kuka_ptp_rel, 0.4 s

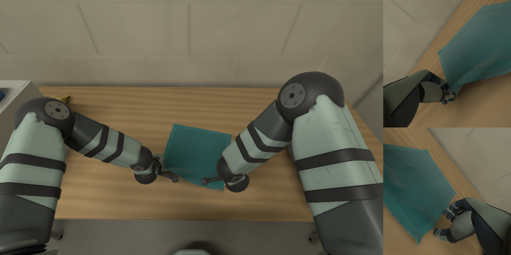R joints 114 -2 29 123 46 37 35, 433 -127 71, -1 -1 -100, 98 -18 0, 35, tips 13 16 105, 18 63 105, 3 63 105, -11 64 102. L joints 102 16 35 111 35 43 -4, 473 122 34, 1 -1 -100, -100 1 -1, 0, tips 14 -38 105, 19 -46 107, 3 -41 105, -10 -38 102. Torso joints 788. Base. Head 0 50. Camera 132 0 717, 64 0 -77, 0 -100 0

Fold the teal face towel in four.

R: PTP_REL {A1 0.78, A2 0.12, A3 0.32, A4 0.54, A5 0.19, A6 -0.42, A7 0.17}
R: GRIP(35.3)
